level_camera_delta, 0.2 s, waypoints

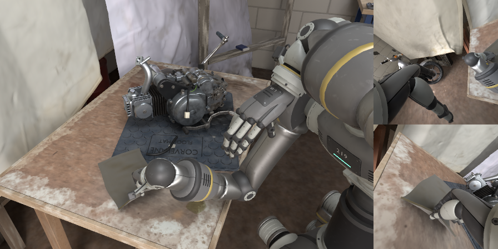R -138 699 611, -4 100 6, -54 -7 84, 0, tips 12 36 105, 13 47 106, 6 37 53, -9 36 47, -18 35 43. L 118 347 430, 0 100 0, 92 0 40, 81, tips 13 10 103, 18 -89 104, 3 -90 105, -11 -90 102, -24 -88 86. Camera 739, 0 59 81, 100 0 0

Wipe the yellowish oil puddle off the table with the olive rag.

R499500500500500500500t507543474i510458471m500500500r500500500l501499501 L499500500
